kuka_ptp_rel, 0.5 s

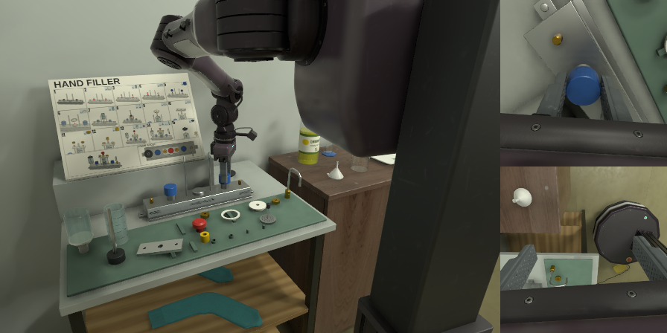R joints 152 58 -147 115 -78 26 -151, 420 -332 362, -1 0 -100, -96 -26 1, 110. L joints 84 18 -118 62 -61 8 20, 568 150 80, 0 0 -100, -88 47 0, 37. Torso joints 841. Camera -404 382 531, 88 -28 -39, -31 -95 1

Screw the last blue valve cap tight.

R: PTP_REL {A1 0.07, A2 0.03, A3 0.02, A4 0.07, A5 -0.05, A6 0.01, A7 0.04}
L: PTP_REL {A1 0.00, A2 0.12, A3 0.04, A4 0.13, A5 0.04, A6 -0.07, A7 -1.73}
L: GRIP(52.0)
